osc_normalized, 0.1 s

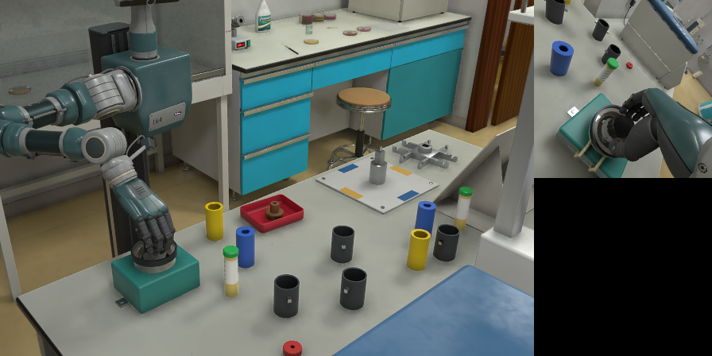R 494 -364 972, 1 -1 -100, 100 9 1, 51, tips 15 14 124, 21 80 126, 4 80 125, -13 80 122, -28 82 110. Base. Camera 1349 -1008 1656, -58 68 -45, 76 65 1

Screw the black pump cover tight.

[0.000, 0.000, 0.000, 0.000, 0.000, 0.000, -0.07, 0.000, 0.000, 0.000, 0.000, 0.000, 0.000, 0.000, 0.000, 0.000, 0.000, 0.000, 0.000, 0.000, 0.000, 0.000, 0.000, 0.000, 0.000]
